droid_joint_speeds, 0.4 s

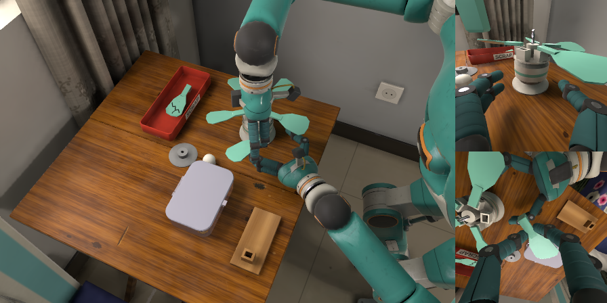R joints 110 52 -61 109 90 -95 -21, 477 -53 777, -1 8 -100, -22 97 8, 28, tips 0 -13 145, 12 10 148, -12 54 147. L joints 33 13 -33 116 -148 28 -113, 441 -118 678, 54 -83 -14, -84 -55 0, 90, tips 0 54 145, 12 -52 146, -12 -53 146. Torso joints 281. Base. Camera 460 447 1451, 9 -56 -82, -99 -9 -4

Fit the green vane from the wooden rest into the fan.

[-0.17, 0.30, 0.09, 0.06, 0.07, -0.05, -1.88, 0.90, 0.000, 0.000, 0.000, 0.000, 0.000, 0.000, 0.000, 0.000, 0.000, 0.00, 0.00, 0.00, 0.00, 0.00, 0.00, 0.00, 0.28, 0.000, 0.000, 0.000, 0.000, 0.000, 0.000, 0.000, 0.000, 0.000, 0.000, 0.000, 0.000, 0.000]
